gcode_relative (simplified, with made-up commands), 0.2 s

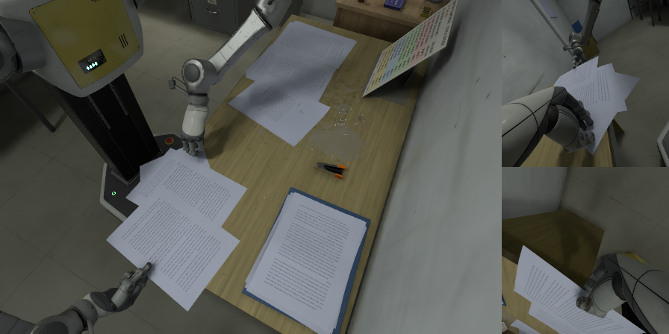R 517 -341 1, 1 100 0, 0 0 -100, 0, tips 17 40 134, 17 59 136, 7 47 80, -11 43 72. L 374 11 17, 2 -5 -100, -46 89 -6, 9, tips 16 -38 134, 26 -63 135, 7 -63 135, -11 -44 71. Base. Camera 829 -322 761, -30 43 -85, 82 57 0

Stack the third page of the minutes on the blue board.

T1 G91 G1 X-0.4 Y0.3 Z8.1 A-1.6 B-0.1 C0.0 S0.0
T1 M100 (thumb) 0.4 2.4 0.0
T1 M100 (index) 0.0 -4.0 0.1
T2 G91 G1 X0.0 Y0.0 Z0.0 A0.0 B0.0 C0.0 S11.0
